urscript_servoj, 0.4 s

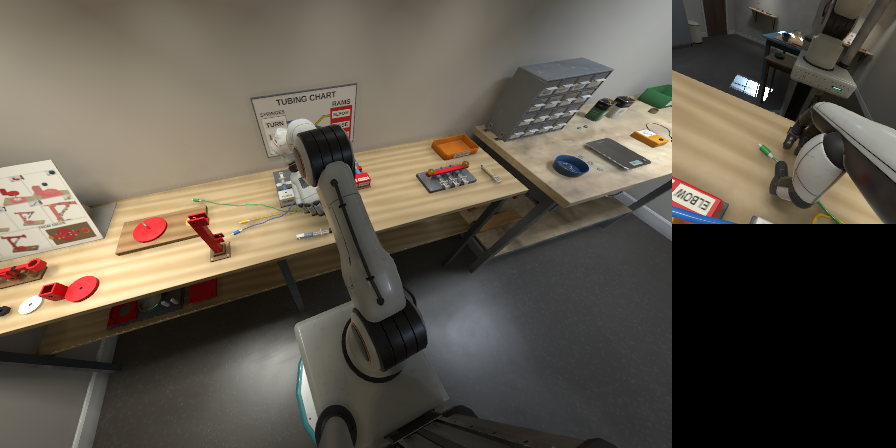R joints -3 50 74 -50 119 155, 578 -55 886, -3 -31 -95, -100 7 1, 13, tips 25 42 155, 25 91 157, 9 62 105, -14 57 94, -30 55 85. Torso joints 532. Base. Camera 11 129 1589, 55 -22 -81, -37 -93 0
servoj([-0.0511, 0.8679, 1.2839, -0.8772, 2.0791, 2.7034])
rq_move(231)
set_thumb([0.025, 0.042, 0.155])
set_index([0.025, 0.091, 0.157])
set_middle([0.009, 0.062, 0.105])
set_ring([-0.014, 0.057, 0.094])
set_little([-0.030, 0.055, 0.085])
set_torso([0.532])
set_base([0.000, 0.000, 0.0000])

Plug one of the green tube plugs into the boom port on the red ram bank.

servoj([-0.0069, 0.8711, 1.3315, -0.8352, 1.9999, 2.7600])
set_little([-0.030, 0.055, 0.084])
set_base([0.000, 0.000, 0.0002])
